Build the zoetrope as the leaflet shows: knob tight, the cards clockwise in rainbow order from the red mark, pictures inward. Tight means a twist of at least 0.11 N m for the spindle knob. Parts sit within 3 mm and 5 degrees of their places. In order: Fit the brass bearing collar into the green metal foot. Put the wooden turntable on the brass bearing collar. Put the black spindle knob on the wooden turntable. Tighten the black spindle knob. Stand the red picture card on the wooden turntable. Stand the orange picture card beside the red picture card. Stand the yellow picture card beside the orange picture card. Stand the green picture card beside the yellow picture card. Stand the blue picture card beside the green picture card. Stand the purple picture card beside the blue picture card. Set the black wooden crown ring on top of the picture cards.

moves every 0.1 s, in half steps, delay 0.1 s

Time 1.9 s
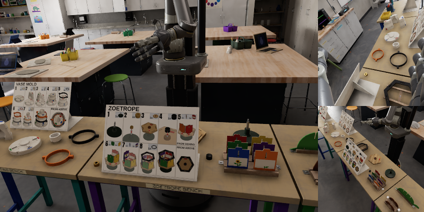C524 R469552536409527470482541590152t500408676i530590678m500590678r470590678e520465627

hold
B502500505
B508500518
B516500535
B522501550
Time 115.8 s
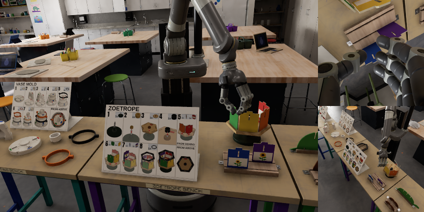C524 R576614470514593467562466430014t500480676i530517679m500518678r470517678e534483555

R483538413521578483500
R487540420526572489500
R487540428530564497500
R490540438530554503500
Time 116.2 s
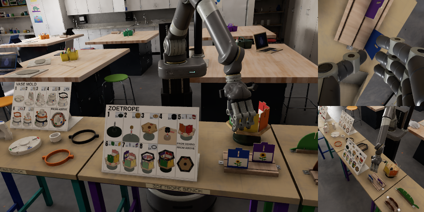C524 R572622452507597478509477403014t500480676i530517679m500518678r470517678e541498539

R492542448526546505500
R495548466518532505500
R497552484508516504500
R498548494
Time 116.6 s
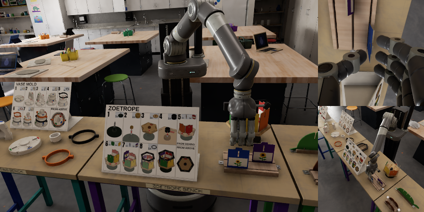C524 R570631443499600494481494402014t500480676i530517679m500518678r470517678e546513529

R500540498
R500528500
R500514500
hold
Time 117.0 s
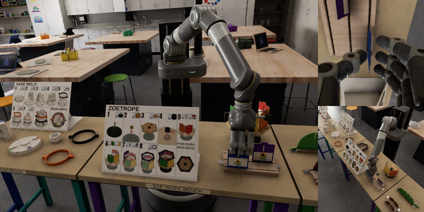C524 R570640442498600495479495402014t500480676i530517679m500518678r470517678e548520526

hold
hold
R500500502496500500500t500505500i500494500m500495500r500495500
R500500504492502500500
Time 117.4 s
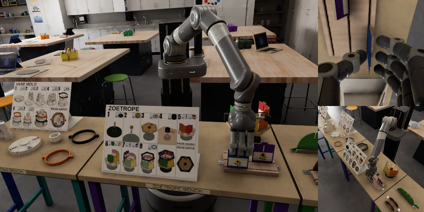C524 R570641442499600494479494402014t500480676i530517679m500518678r470517678e548519527

R500498506490502502500t500506500i500494500m500495500r500495500
R500498504490500502500t500506500i500494499m500495500r500495500
Rt500506500i500495499m500495500r500495500
R498494500t500501500i500499500m500494500r500495500
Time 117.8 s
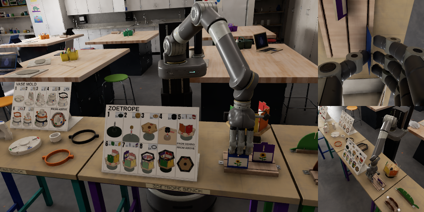C524 R570641443497599488478487403001t500487676i530510678m500512678r470511678e549516529

R498468500t500504498i500497499m500499499r500499499
R498438502t500509496i500494498m500497498r500497498
R493420516496496500500t500515493i500492496m500495497r500495497
R483418535494492498500t500515493i500492496m500494497r500493497
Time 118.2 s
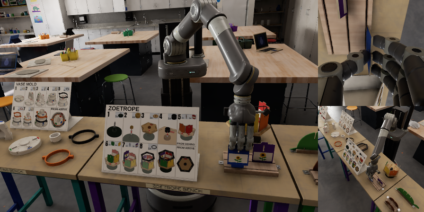C524 R570634443497599487478487403000t500487676i530510679m500510678r470510678e549511531

R472438557490486496500i500492497m500493497r500492497
R463464573486482497500
R459474588484478497500
R460474598484474497500
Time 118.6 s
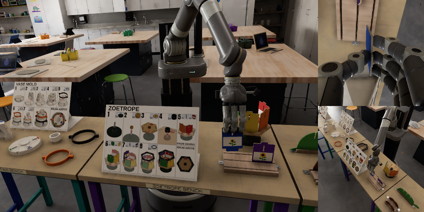C524 R563619457502597477490477403000t500489676i530509678m500510678r470510678e539488549

R462474610486472499500
R470476615490470502500
R484480617494470504500
R494484616500470506500
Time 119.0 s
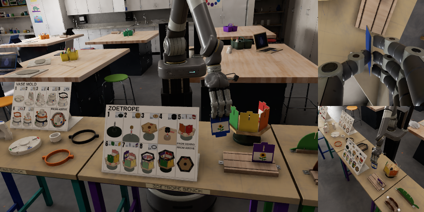C524 R556613481509594467511466407000t500489676i530509678m500510678r470510678e529474569

R502486616504468510500
R514488616506466510500
R528490613510466510500
R542494606514466509500
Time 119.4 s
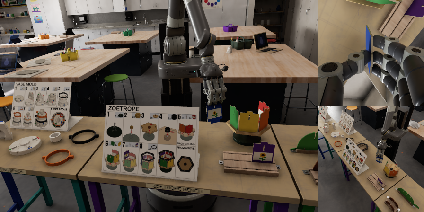C524 R558610507511595471536469412000t500489676i530509678m500510678r470510678e526468587

R556498598516468509500
R565504588518470509500
R569508567518474507500
R563512536516480503500
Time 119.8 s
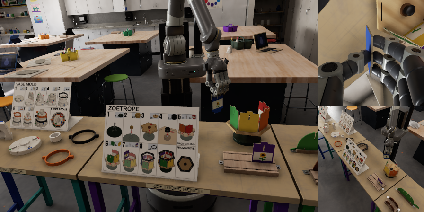C524 R570610528509598483559481421000t500489676i530509678m500510678r470510678e528467592

R554518502512488502500
R543522476
R537520465
R535518461
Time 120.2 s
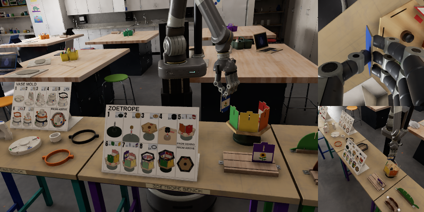C524 R581614527508599490565487425000t500489676i530509678m500510678r470510678e533470580

R531518463
R527516469
R519512477
R510506488
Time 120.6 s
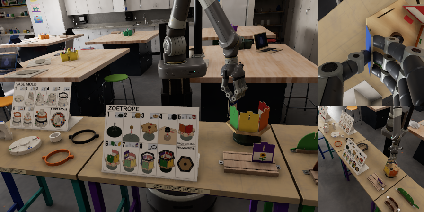C524 R587618521509599491564487424000t500489676i530509678m500510678r470510678e537474573

hold
hold
R500498500
hold
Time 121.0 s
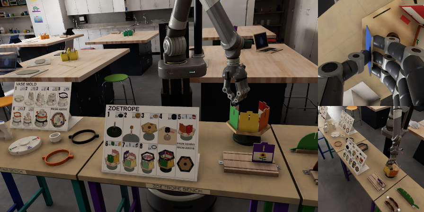C524 R588619519509599491564487425000t500489676i530509678m500510678r470510678e538474572

hold
R500500500
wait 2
R500502500i500491496m500494498r500491496
R500502502500502500500
R502502502
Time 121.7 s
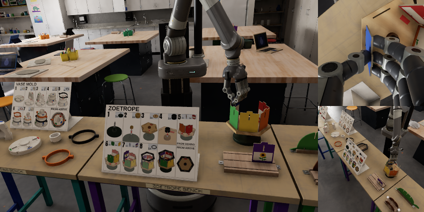C524 R588619519509599490564487424000t500489676i530509678m500510678r470510678e538475572

R502502502500502500500
R500506500
R498508500
R500510500
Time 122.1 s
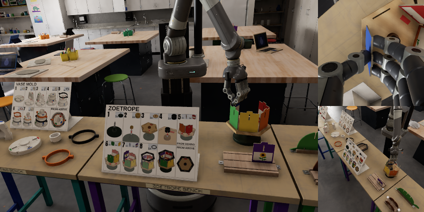C524 R588620519509599490563487424000t500489676i530509678m500510678r470510678e539475571

R500510502
R500510502
R500508500
R500508500
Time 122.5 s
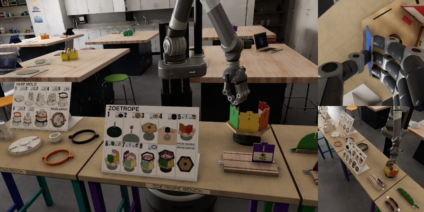C524 R588622519509599490563487424000t500489676i530509678m500510678r470510678e540476570

R500506500
hold
hold
Rt500511495i500493497m500495498r500493497
Rt500504498i500497499m500498499r500497499
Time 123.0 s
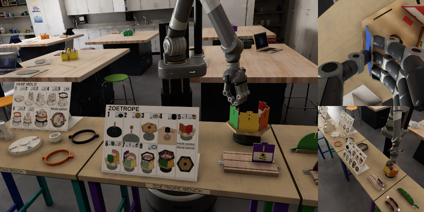C524 R589623519509599490563487424000t500488676i530509678m500510678r470510678e540476569

Rt500499500i500501500m500501500r500501500
Rt500498500i500502500m500502500r500502500
Rt500497500i500503500m500503500r500503500
R500502500t500496500i500504500m500504500r500504500
Rt500493500i500508500m500507500r500507500
Ri500506500r500505500
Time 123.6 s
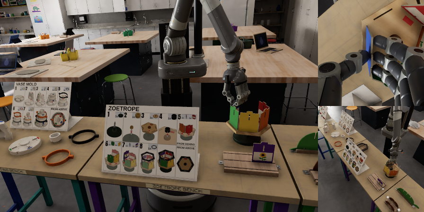C524 R589623519509599490563487424009t500483676i530514678m500515678r470515678e540476569

hold
hold
hold
hold
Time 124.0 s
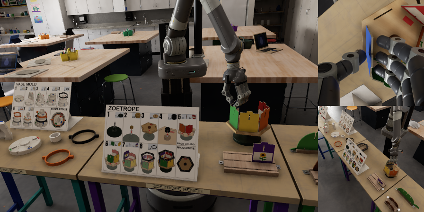C524 R589623519509599490563487424016t500479676i530518678m500519678r470518678e540476569

hold
R500472500t500501500m500499500
R500446498
R500436494498504498500
R501442480496508496500
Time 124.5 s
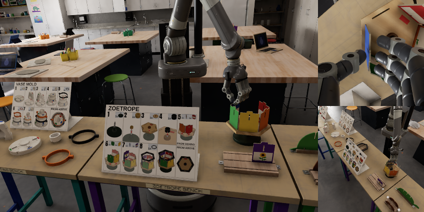C524 R589616519509599490563486424015t500480676i530518678m500518678r470518678e536473575

R506460444488520488500
R511478412481532483500
R514488391483540481500
R516494383487544480500
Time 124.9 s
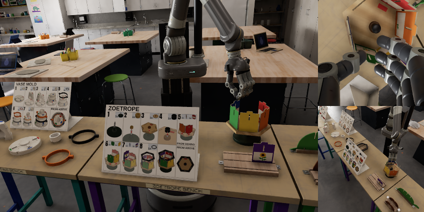C524 R590608504516596478546473415014t500480676i530518678m500518678r470518678e536473574

R515500377491544482500
R515506377497544486500
R517520379508544490500
R518536385514540495500
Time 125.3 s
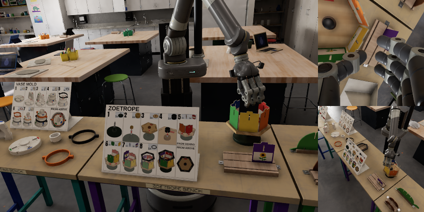C524 R594608477517594470511467406014t500480676i530518678m500518678r470518678e543482560

R512550403518532503500
R511556424522526509500
R510558436522524511500
R510562444520520511500
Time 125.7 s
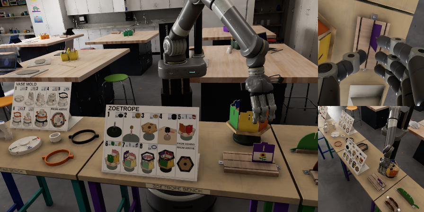C524 R597619457507598483489484402014t500480676i530518678m500518678r470518678e554501541

R508566452518516511500
R505562470512512508500
R501558486
R500548496500502500500
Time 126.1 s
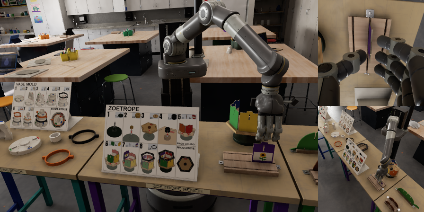C524 R598632449499600495479495402014t500480676i530518678m500518678r470518678e560518532

R500538498
R500522498
R500510502
hold
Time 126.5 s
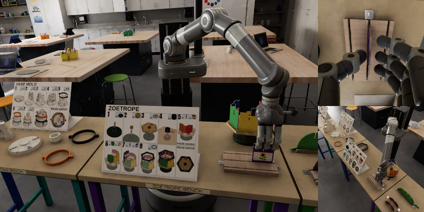C524 R598641448499600495478495403014t500480676i530518678m500518678r470518678e561524530

R500500500
hold
hold
hold
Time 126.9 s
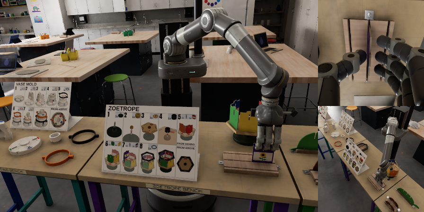C524 R598641448499600495478495403014t500480676i530518678m500518678r470518678e561524530

R498498502496500500500t500504500i500495500m500496500r500496500
R500498504492498502500t500505500i500494500m500495500r500495500
R500498506490498502500t500505500i500494500m500495500r500495500
R500500504490500502500t500505500i500494500m500495500r500495500e500480512
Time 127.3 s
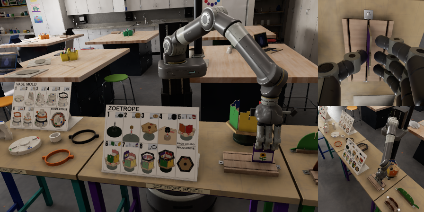C524 R598640449498600492479492403009t500483676i530515679m500515678r470515678e561522531

Rt500505500i500494500m500495500r500495500
R498494500498500500500t500505500m500495500r500495500
R500468500t500502499i500498499m500499500r500499500
R500438502t500508496i500495497m500497498r500497498
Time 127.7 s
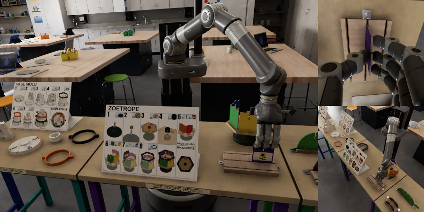C524 R598639449497599487479487403000t500487677i530510679m500510679r470510679e561518533

R500412506498500498500t500513493i500493496m500495497r500495497
R498400512496500496500t500514493i500493497m500493497r500493497
R499392524490502490500i500493497r500492497
R497388536485502485500
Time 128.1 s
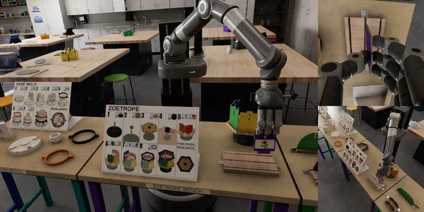C524 R598622450499599485479485403000t500488675i530509678m500510678r470510678e558508538

R496386544483502483500
R496390548483502483500
R496400558485502483500
R497414574489504484500
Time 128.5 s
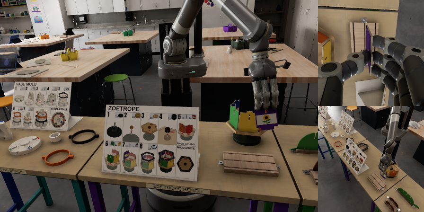C524 R598597459512595472474475406000t500488675i530509678m500509678r470510678e548486556

R498444594500506492500
R500478608510508502500
R506504606523508517500
R510520602531508531500
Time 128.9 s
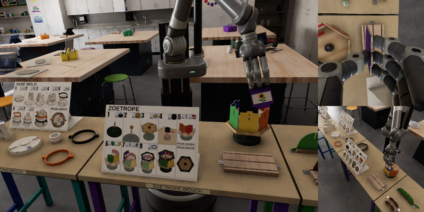C524 R597584483515594471468477408000t500488675i530509678m500509678r470510678e541473577

R515540585527506527500
R519558573517504517500
R518564565510502512500
R518562559
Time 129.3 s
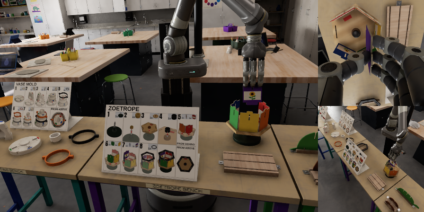C524 R600592500499599485468486406000t500488675i530509678m500509678r470510678e546474577

R518564557502502502500
R518562555502502502500
R518562553
R518562549
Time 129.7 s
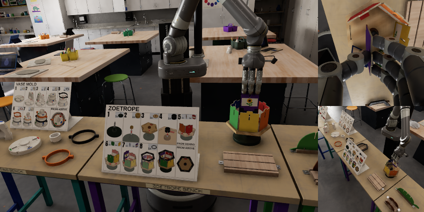C524 R604606513496599487467487407000t500488675i530509678m500509678r470510678e552477576

R514548540
R509532530
R505518516
R500506506
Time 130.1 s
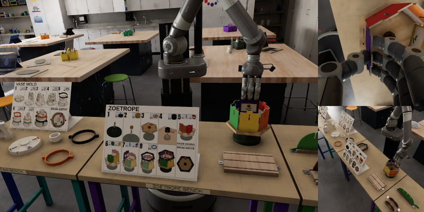C524 R607617522496599488467487407000t500488675i530509678m500509678r470510678e558479576

R500500502
R500500500
hold
hold
hold
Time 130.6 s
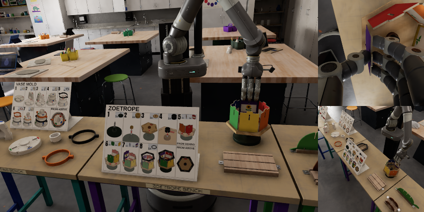C524 R607619523496599488467487406000t500488675i530509678m500509678r470510678e558479576

hold
R500500500
R502500500500502500500
R502502500
R500502500502502502500
R500504500
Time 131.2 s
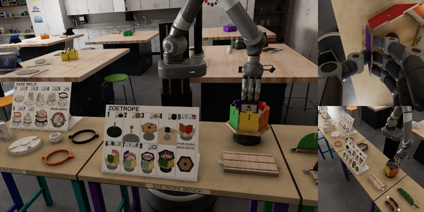C524 R608619523496599488466487407000t500488675i530509678m500509678r470510678e558479576

R500508500
R500510500
R498508500
R498508500
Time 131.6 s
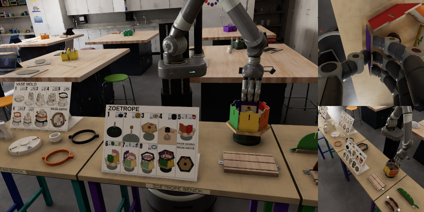C524 R608620522495599489466488407000t500488675i530509678m500509678r470510678e560480575

R500508500
R500508500
R500508500
hold
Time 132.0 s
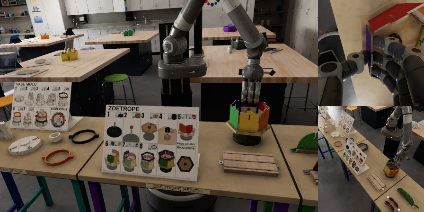C524 R608622522495599489466488407000t500488675i530509678m500509678r470510678e561481574

hold
hold
Rt500506497i500497499m500496498r500496498
Rt500501500i500499500m500499500r500499500
Rt500499500i500501500m500502500r500502500
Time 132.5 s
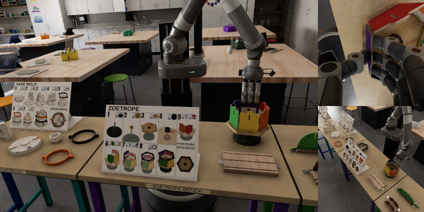C524 R608623522495599489466488407000t500487676i530509678m500510678r470510678e561481574

Rt500498500i500503500m500503500r500503500
Rt500497500i500504500m500504500r500504500
Rt500493500i500508500m500507500r500506500
Rt500494500
Rr500504500
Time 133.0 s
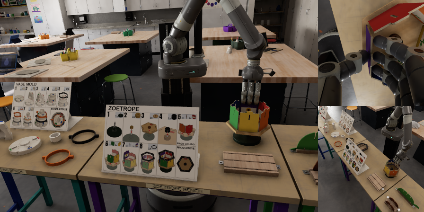C524 R608623522495599489466488407007t500484676i530514678m500514678r470515678e561481574

hold
hold
hold
hold
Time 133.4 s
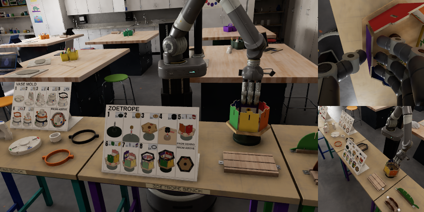C524 R608623522495599489466488407015t500480676i530518678m500518678r470519678e561481574

hold
hold
R500474500t500494500i500506500m500506500r500506500
R498448500
